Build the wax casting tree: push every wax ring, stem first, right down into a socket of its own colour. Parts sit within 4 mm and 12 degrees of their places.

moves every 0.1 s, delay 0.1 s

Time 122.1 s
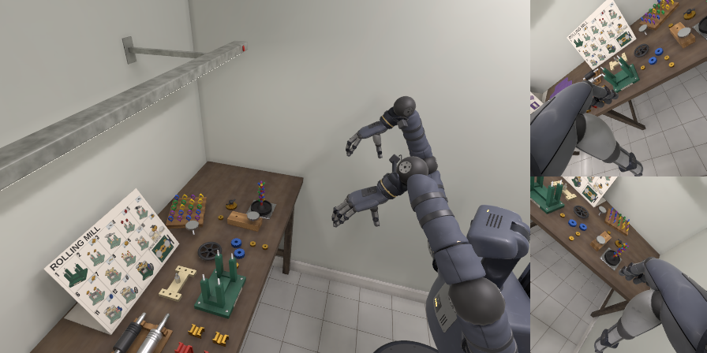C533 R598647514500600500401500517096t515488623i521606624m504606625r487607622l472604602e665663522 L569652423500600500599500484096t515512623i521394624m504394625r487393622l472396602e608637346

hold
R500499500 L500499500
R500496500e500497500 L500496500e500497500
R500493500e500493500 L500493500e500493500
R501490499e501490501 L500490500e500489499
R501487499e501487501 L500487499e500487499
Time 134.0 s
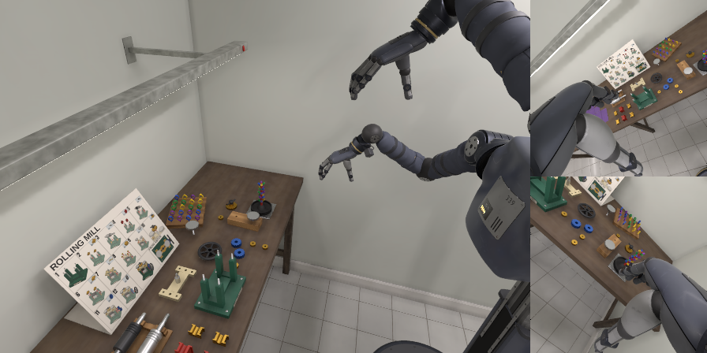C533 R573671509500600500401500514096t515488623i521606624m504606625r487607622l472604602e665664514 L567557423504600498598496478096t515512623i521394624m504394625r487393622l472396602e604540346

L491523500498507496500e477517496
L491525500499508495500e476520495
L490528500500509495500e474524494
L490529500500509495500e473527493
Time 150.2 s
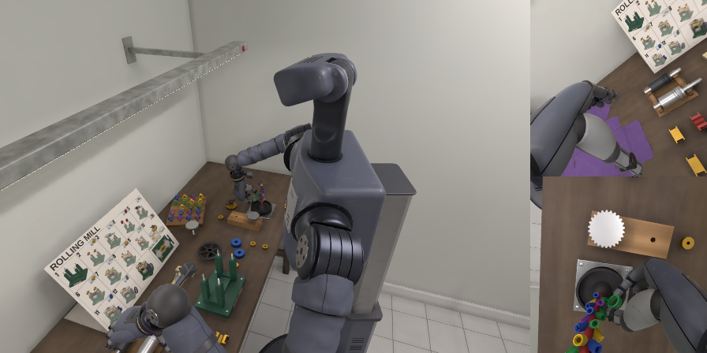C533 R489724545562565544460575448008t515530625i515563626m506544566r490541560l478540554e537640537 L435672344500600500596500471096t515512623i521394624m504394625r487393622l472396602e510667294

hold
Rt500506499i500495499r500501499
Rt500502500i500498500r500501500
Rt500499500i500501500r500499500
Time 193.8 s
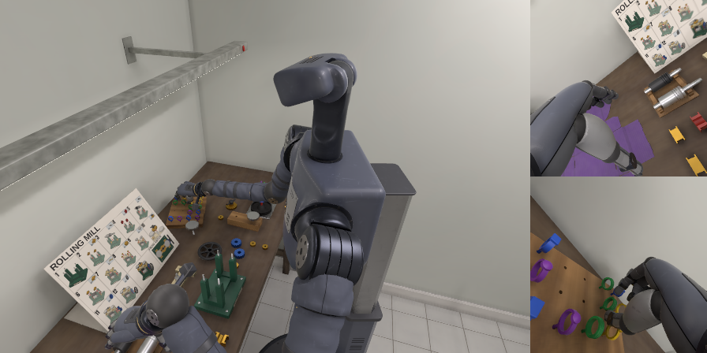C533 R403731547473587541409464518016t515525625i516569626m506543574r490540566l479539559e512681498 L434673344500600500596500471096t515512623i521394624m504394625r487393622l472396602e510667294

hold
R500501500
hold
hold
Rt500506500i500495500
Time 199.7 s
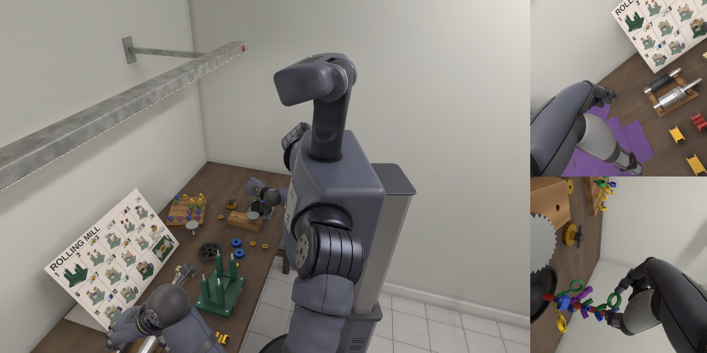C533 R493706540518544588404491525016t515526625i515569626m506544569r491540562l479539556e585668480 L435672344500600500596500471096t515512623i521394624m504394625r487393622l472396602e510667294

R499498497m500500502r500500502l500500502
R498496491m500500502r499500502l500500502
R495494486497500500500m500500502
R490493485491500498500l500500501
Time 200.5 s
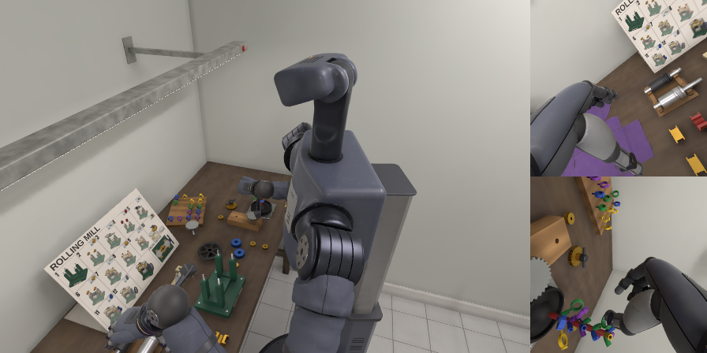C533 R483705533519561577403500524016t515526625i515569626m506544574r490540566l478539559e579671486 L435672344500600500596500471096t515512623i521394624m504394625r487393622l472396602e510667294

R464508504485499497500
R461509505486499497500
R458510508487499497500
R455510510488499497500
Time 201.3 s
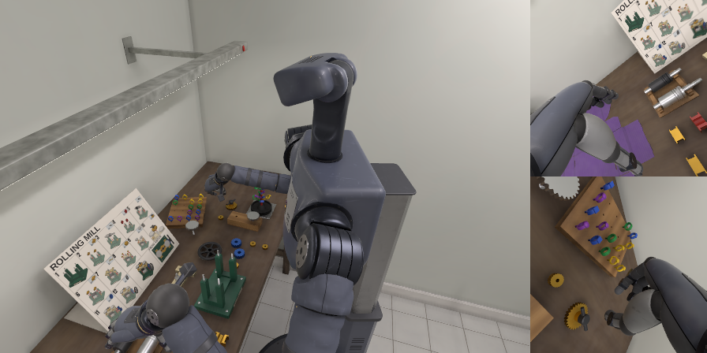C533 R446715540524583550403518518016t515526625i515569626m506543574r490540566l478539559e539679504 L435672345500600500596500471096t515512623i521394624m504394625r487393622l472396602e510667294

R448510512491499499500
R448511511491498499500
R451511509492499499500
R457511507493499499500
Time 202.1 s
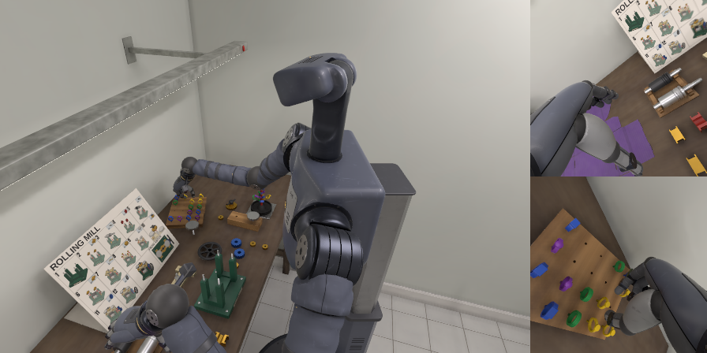C533 R410723546528591531404526510016t515526625i515569626m506543574r490540566l478539559e496669505 L434673344500600500596500471096t515512623i521394624m504394625r487393622l472396602e510667294

hold
R501500500500500501500
hold
R500500500
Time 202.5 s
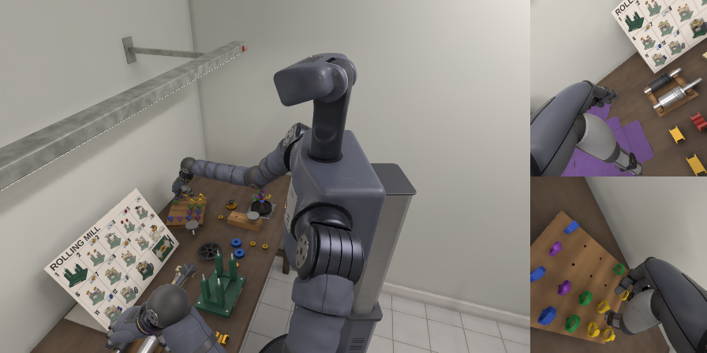C533 R409724546527591531404525510016t515526625i515569626m506543574r490540566l478539559e494669505 L435673344500600500596500471096t515512623i521394624m504394625r487393622l472396602e510667294

R501504502499501500500
R503512505
R505517506499501499500
R505517506499501499500
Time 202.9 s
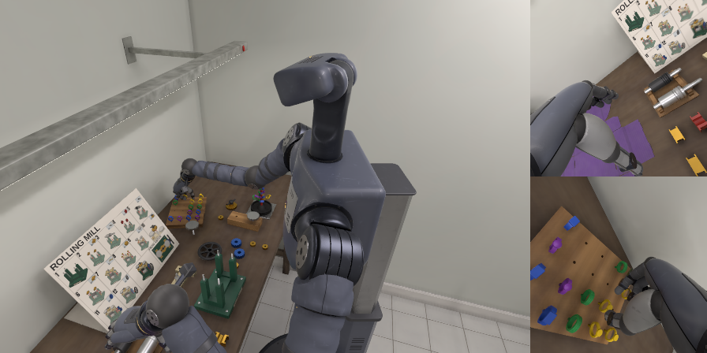C533 R410727547528591530404526511016t515526625i515569626m506543574r490540566l478539559e494668505 L435673344500600500596500471096t515512623i521394624m504394625r487393622l472396602e510667294

R504514505499501500500
R503509503
R502505501
hold
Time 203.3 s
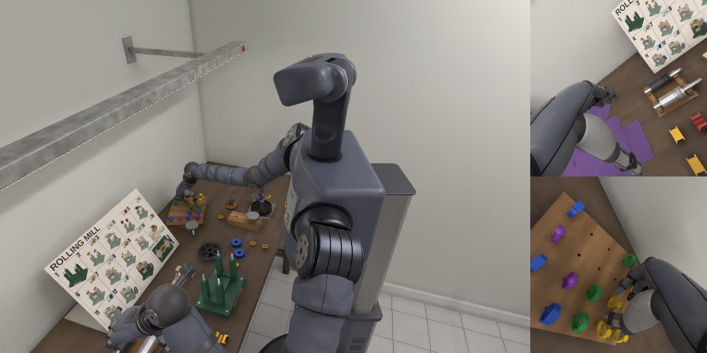C533 R412733549528592528404526512016t515526625i515569626m506543574r490540566l478539559e493668504 L435672344500600500596500471096t515512623i521394624m504394625r487393622l472396602e510667294

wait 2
Rt500505500i500493500
hold
Rt499505500i500493500
Rt499500499i500496499
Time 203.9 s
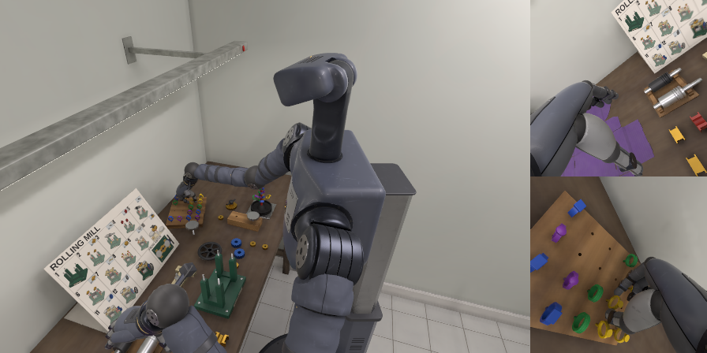C533 R412733549528592528404526512010t515529625i515564626m506543574r490540566l478539559e493668504 L435673344500600500596500471096t515512623i521394624m504394625r487393622l472396602e510667294

Rt500505499i501493498m500500499r500500499
Rt501506498i501493498m500500497r500500497l501501498
R500496500t501508498
R500490501m500500497r500500497l501500497
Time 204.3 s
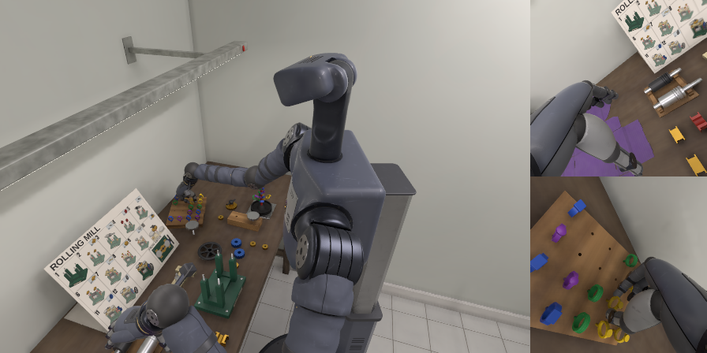C533 R412733549528592528404526512009t515529624i515562626m506543573r490540565l478539559e493668504 L435673344500600500596500471096t515512623i521394624m504394625r487393622l472396602e510667294

R502482500501502501500t501506499m500500497r500500497l500500498
R505475499504504502500m500500497l500500498
R514471498507507503500
R526471497508509504500m500500498r500501498l500501498
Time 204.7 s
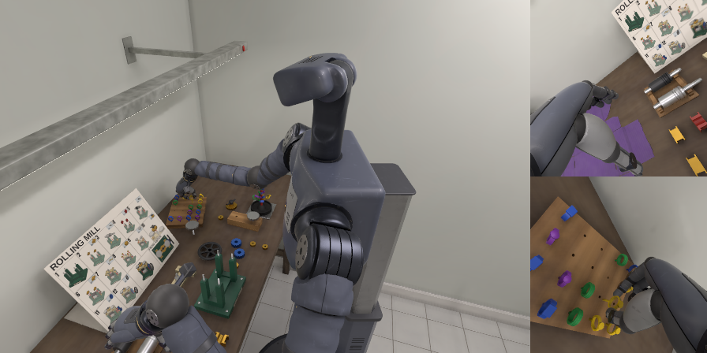C533 R413726549528591530404524515009t515529624i515562626m507543569r490540561l478540556e497670506 L434673344500600500596500471096t515512623i521394624m504394625r487393622l472396602e510667294

R536473497509511505500
R542475498511512505500
R546477499511512505500
R549479499510512505500
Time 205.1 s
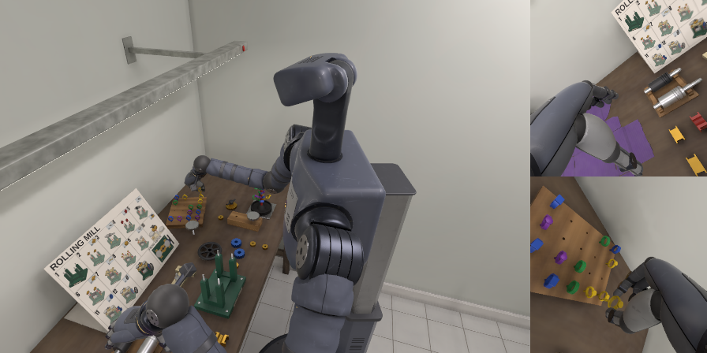C533 R427713548526588539406514532009t515529624i515562626m507544567r490541559l478541554e514676507 L435672344500600500596500471096t515512623i521394624m504394625r487393622l472396602e510667294

R550481499510512505500
R551482498511512505500
R552484497511512505500
R552486495511512505500
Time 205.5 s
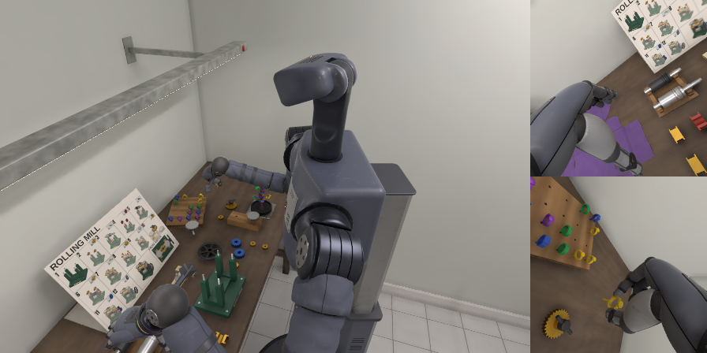C533 R448705548526584547413499549009t515529624i515562626m507544567r490541559l478541554e535679504 L435673344500600500596500471096t515512623i521394624m504394625r487393622l472396602e510667294

R552487493511512504500
R552488491511512504500
R551490487511512505500
R551491484511512505500
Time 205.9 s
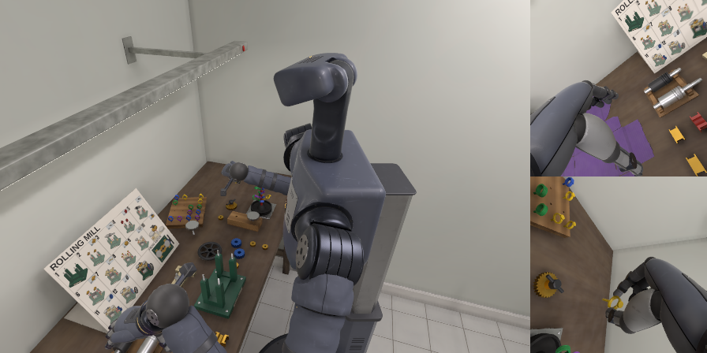C533 R470698545529578556423484562009t515529624i515562626m507544567r490541559l478541554e554680495 L435672344500600500596500471096t515512623i521394624m504394625r487393622l472396602e510667294

R547493482511512504500e537495468
R541496482510512504500e531493473
R532500485509511504500e524491485
R523503489508509504500e516493493
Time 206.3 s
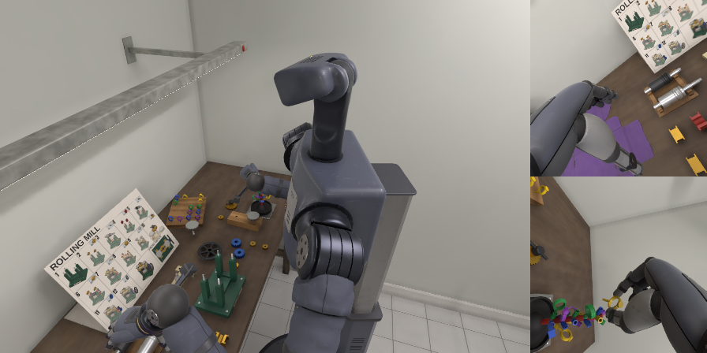C533 R491695537533571562437468571009t515529624i515562626m507544567r490541559l478541554e570678482 L435672344500600500596500471096t515512623i521394624m504394625r487393622l472396602e510667294

R514504494506506502500e509497495
hold
hold
hold
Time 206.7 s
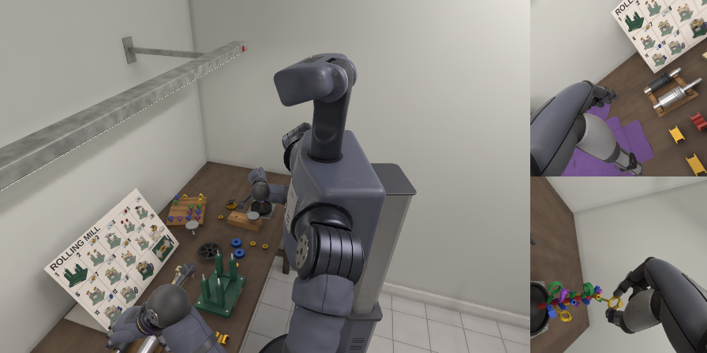C533 R498696534536567565445459573009t515529624i515562626m507544567r490541559l478541554e575676479 L435672344500600500596500471096t515512623i521394624m504394625r487393622l472396602e510667294

R500502502502500501500
R500505503504499501500
R500506504
R499505505501500500500
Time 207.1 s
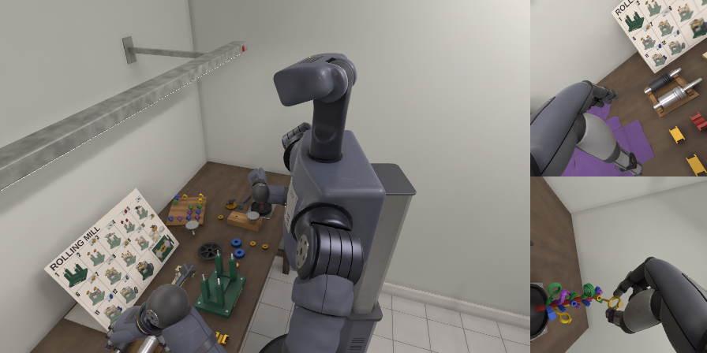C533 R497696535535565567445457571009t515529624i515562626m507544567r490541559l478541554e575676479 L435672344500600500596500471096t515512623i521394624m504394625r487393622l472396602e510667294

R499505505
R499505505
R500504505
R500504504
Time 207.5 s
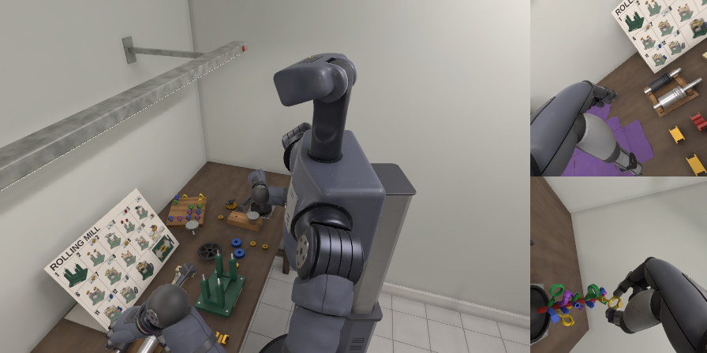C533 R497699537535565568445456571009t515529624i515562626m507544567r490541559l478541554e575676480 L435673344500600500596500471096t515512623i521394624m504394625r487393622l472396602e510667294

R500503502
hold
hold
Rt500503499i500497499
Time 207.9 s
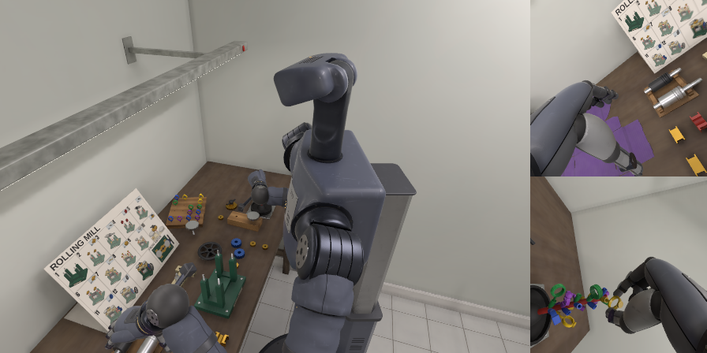C533 R497700538535565568445456571009t515529624i515562626m507544567r490541559l478541554e575676480 L435672344500600500596500471096t515512623i521394624m504394625r487393622l472396602e510667294

Rt500501500i500499500
Rt500498500i500502500
Rt500497500i500503500
Rt500496500i500504500
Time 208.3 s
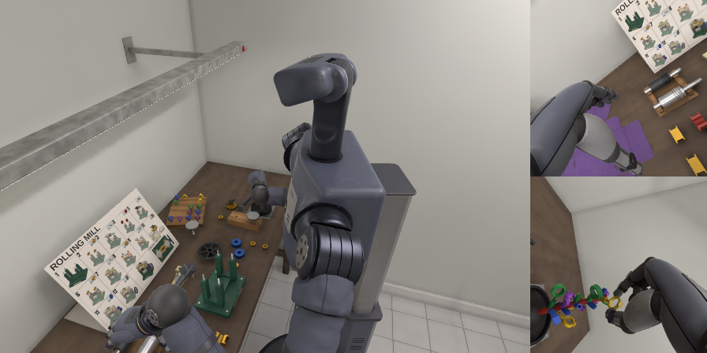C533 R497700538535565568445456571010t515528625i515563626m507544567r490541559l478541554e575676480 L435672344500600500596500471096t515512623i521394624m504394625r487393622l472396602e510667294

Rt500496500i499505500
Rt500499500i500504500m500500502r500500502l500500502
Ri500502500m500499504r500500504
hold
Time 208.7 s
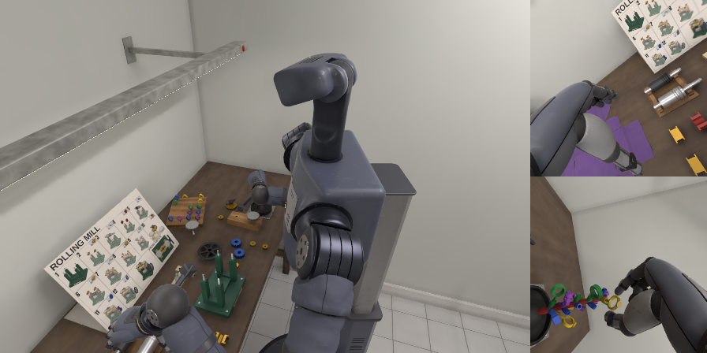C533 R497700538535565568445456571017t515524625i515568626m507543567r490541560l478541554e575676480 L435672344500600500596500471096t515512623i521394624m504394625r487393622l472396602e510667294

Rm500499503r500501503l500500502
R499498498m500500502r500500502
R497494494m500500502r500500502
R492492490498498499500l501500501
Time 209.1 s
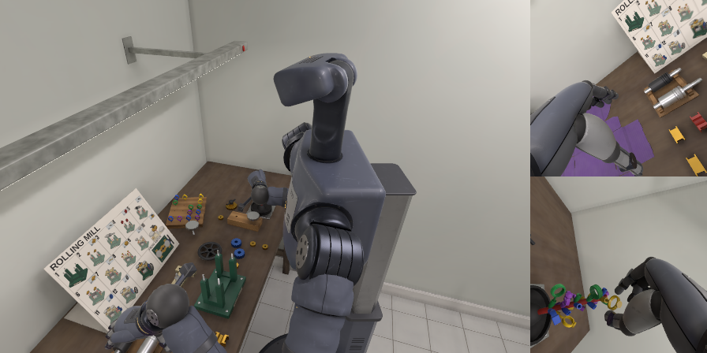C533 R497700538535565568445456571016t515525625i515569626m507542572r490541564l478541557e575676480 L435672344500600500596500471096t515512623i521394624m504394625r487393622l472396602e510667294

R485494489494494498500m499501502r500500502
R476502494491490496500
R467514501490489496500l500499501e481505519
R460521508490489496500e474506523
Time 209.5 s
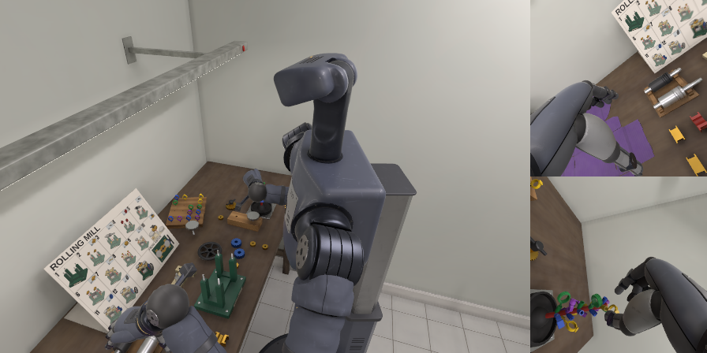C533 R490698534532569565438463569016t515525625i515569626m506543574r490541566l479541558e571678481 L435672344500600500596500471096t515512623i521394624m504394625r487393622l472396602e510667294

R456523511489489496500e469506523
R454521513489489496500l500499501
R453519514489488496500
R453517515489488496500l501500501
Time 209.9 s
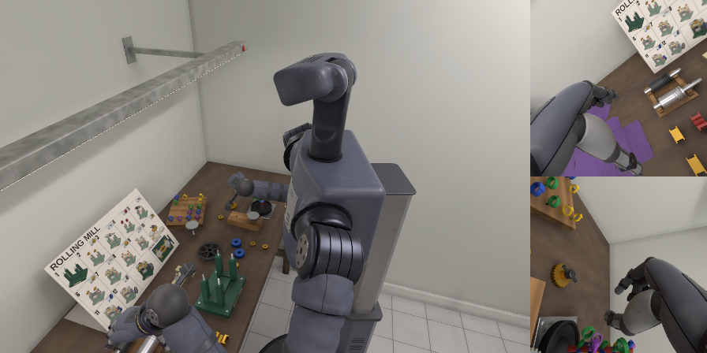C533 R472708538527577559425478562016t515525625i515569626m506543574r490541566l478539559e558680491 L435672345500600500596500471096t515512623i521394624m504394625r487393622l472396602e510667294

R453516516489488496500
R453514517489488496500
R452513517489488497500e460491525
R452512517489488497500
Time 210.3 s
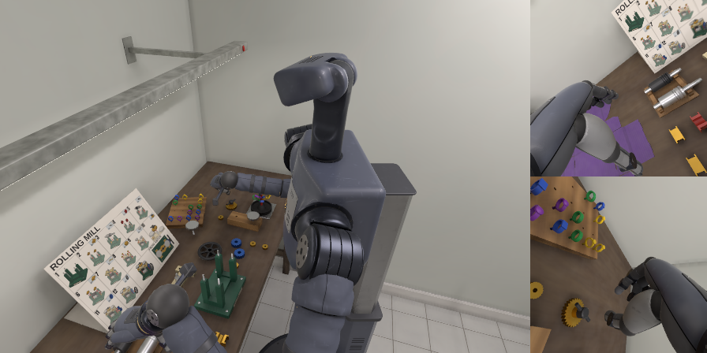C533 R451715545523584550414493551016t515525625i515569626m506543574r490541566l479539559e541680501 L435672344500600500596500471096t515512623i521394624m504394625r487393622l472396602e510667294

R453511518489488496500
R455510517489488496500
R459509516488488496500
R468508513489489496500
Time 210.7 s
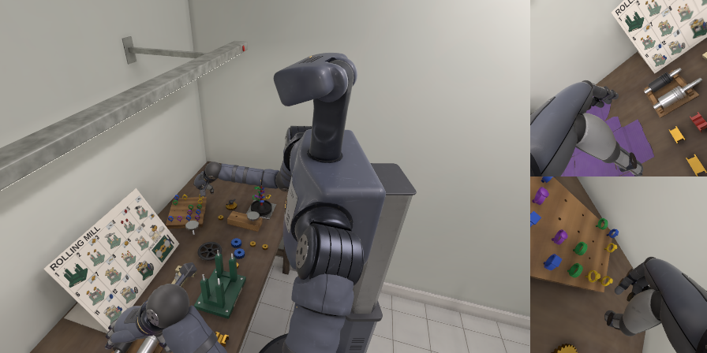C533 R430720552520590539406506535016t515525625i515569626m506543574r490541566l479539560e522674511 L435672344500600500596500471096t515512623i521394624m504394625r487393622l472396602e510667294

R477507511492491497500
R487506507495493499500
R495503502
hold
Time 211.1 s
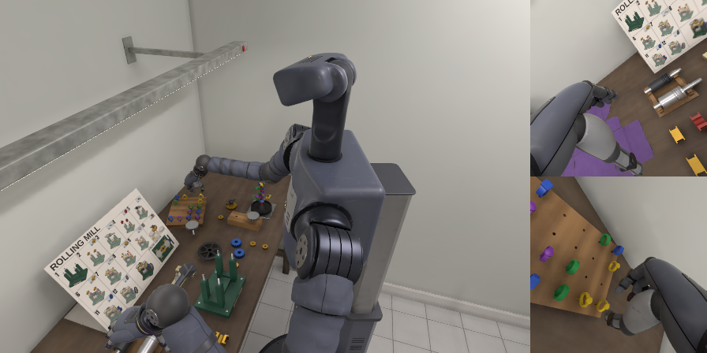C533 R419723557520593530403514520016t515525625i515569626m506543574r490541566l479539560e509668514 L434673344500600500596500471096t515512623i521394624m504394625r487393622l472396602e510667294

hold
hold
R502508503499500500500
R504516505
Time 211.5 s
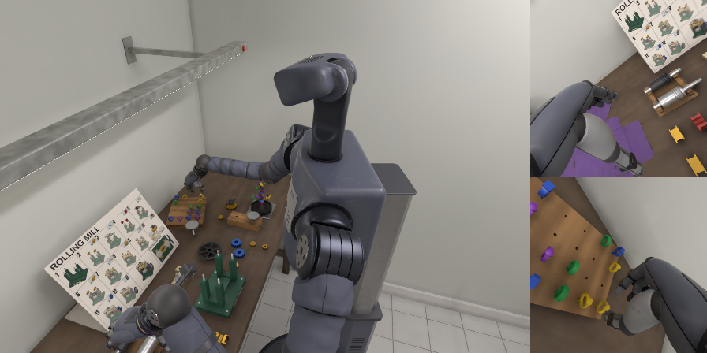C533 R419724557519593530403514520016t515525625i515569626m506543574r490541566l479539560e509668514 L435672344500600500596500471096t515512623i521394624m504394625r487393622l472396602e510667294

R504518505499500500500
R503516505499501500500
R503511504
R502507502500500500500
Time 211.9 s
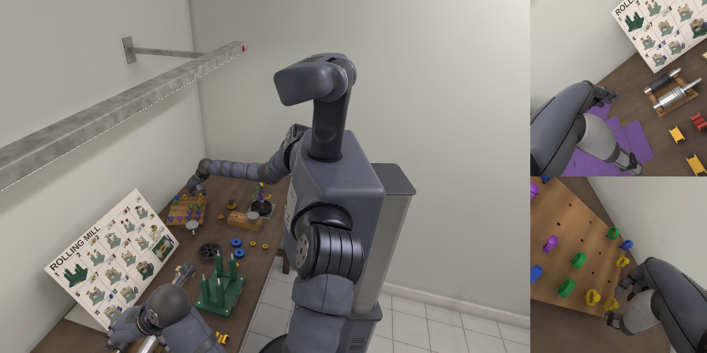C533 R421731559520594529403514520016t515525625i515569626m506543574r490541566l479539560e508669513 L435672344500600500596500471096t515512623i521394624m504394625r487393622l472396602e510667294

R501504501
hold
hold
hold
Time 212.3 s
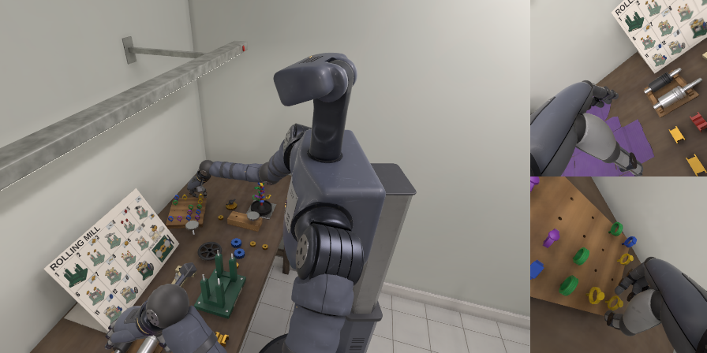C533 R421733560520594528403514520016t515525625i515569626m506543574r490541566l479539560e507669513 L435672344500600500596500471096t515512623i521394624m504394625r487393622l472396602e510667294

Rt500505500i500493500
hold
Rt500505500i500492499
Rt500505500i501492499
Rt500504499i501494499r500500499
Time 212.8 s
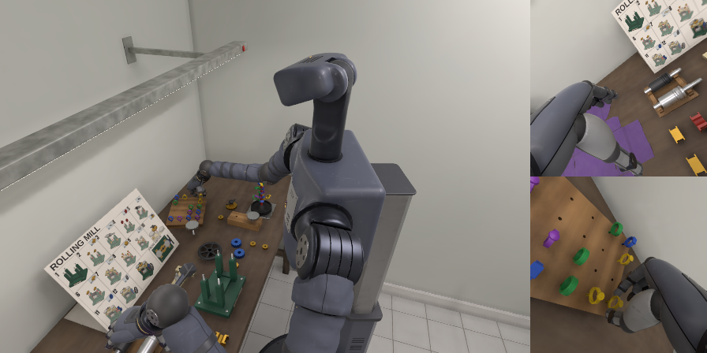C533 R421733560520594529403514520010t515528625i515563626m506543574r490541566l479539560e507669513 L435672344500600500596500471096t515512623i521394624m504394625r487393622l472396602e510667294

Rt500506498i501493498m500500497r500500497l500500497
R500496500t500507498
R500490500t501509498i501492498m500500497r500500497
R504483501499500501500m500500497r500500497l500500498
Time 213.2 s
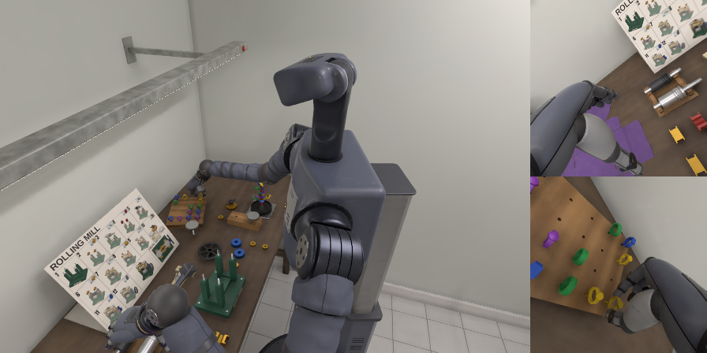C533 R421732560520594529403514520009t515528625i516561626m506543572r490541564l479540557e508669513 L435673344500600500596500471096t515512623i521394624m504394625r487393622l472396602e510667294

R509477502498501502500
R520476505497501502500m500500497r500500497l500501498
R533479507496501502500
R542482508495502503500m500500497r500501498l500501498
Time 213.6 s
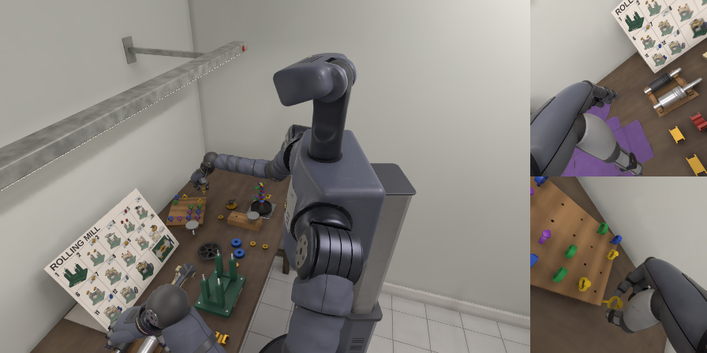C533 R427722561517595525403512521009t515529625i516561626m506544568r490541561l478540555e515668517 L434673344500600500596500471096t515512623i521394624m504394625r487393622l472396602e510667294

R545484508495502503500
R546486507494502503500
R546487505494502503500
R546489504493502504500
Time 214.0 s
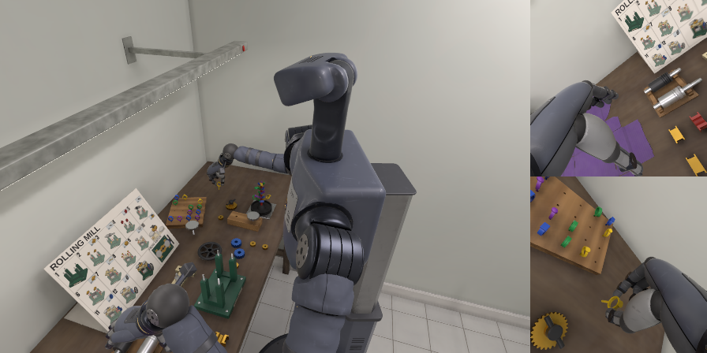C533 R447716564513598517403509523009t515529625i516561626m506544566r490541559l478541553e535665521 L435672344500600500596500471096t515512623i521394624m504394625r487393622l472396602e510667294

R547490503493502504500e541500491
R547491502492503505500
R547493500492503505500
R547495498491503505500
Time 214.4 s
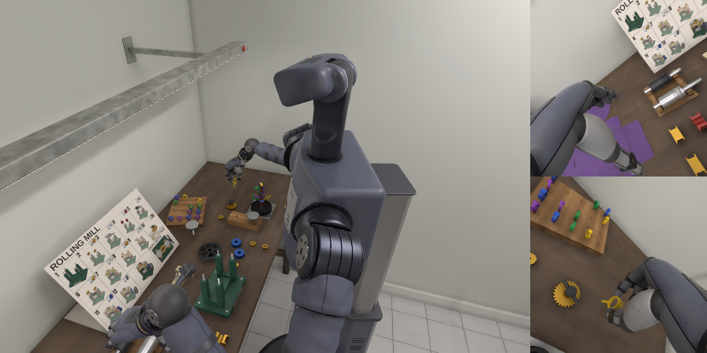C533 R467711564506600506403504525009t515529625i516561626m506544566r490541559l478541553e554665517 L435673344500600500596500471096t515512623i521394624m504394625r487393622l472396602e510667294

R547497497490503506500
R547498496489504507500
R547500495488504507500
R545502493486504508500
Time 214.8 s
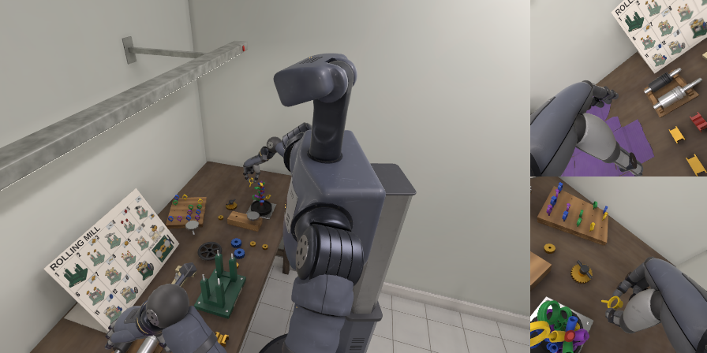C533 R487710562495599491405498530009t515529625i516561626m506544566r490541559l478541553e569665508 L435672344500600500596500471096t515512623i521394624m504394625r487393622l472396602e510667294

R542504493485505509500
R534507492486505509500
R522509492488504508500
R511508494491503505500
